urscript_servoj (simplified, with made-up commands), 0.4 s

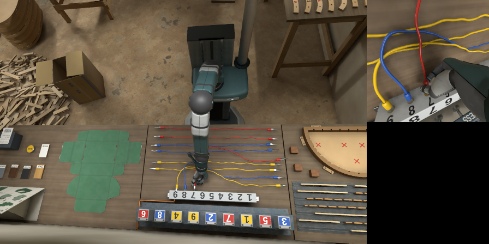R joints 7 49 114 -15 -127, 601 -99 34, 67 -56 -49, -1 65 -76, 0, tips 16 36 124, 17 56 125, 7 45 63. Torso joints 700. Base. Camera 755 30 1388, -37 -14 -92, -5 99 -14
servoj([0.1157, 0.8596, 1.9905, -0.2685, -2.2096])
rq_move(255)
set_thumb([0.016, 0.036, 0.124])
set_index([0.017, 0.056, 0.125])
set_middle([0.007, 0.045, 0.063])
set_torso([0.700])
set_base([0.000, 0.000, 0.0000])

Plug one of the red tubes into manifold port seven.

servoj([0.1171, 0.8588, 1.9824, -0.2669, -2.2124])
set_thumb([0.019, 0.062, 0.113])
set_index([0.022, 0.030, 0.112])
set_base([0.000, 0.000, 0.0003])
